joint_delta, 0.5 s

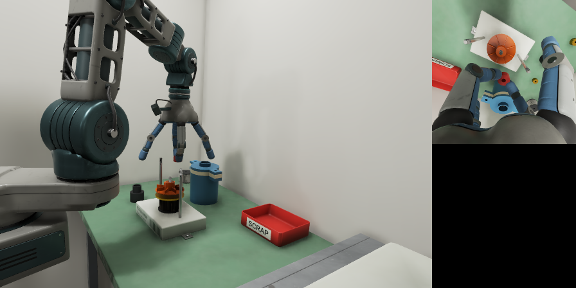R joints 40 -55 2 117 0 61 -40, 489 -22 183, 0 0 -100, 56 83 0, 18, tips 0 -19 156, 98 0 156, 0 18 156, -97 0 156. Torso joints 580. Base. Camera -60 -621 375, 75 63 -19, 65 -76 5

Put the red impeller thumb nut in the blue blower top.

R422579708251507543536485t500508496i500500500m500486493r500500500 B500500500
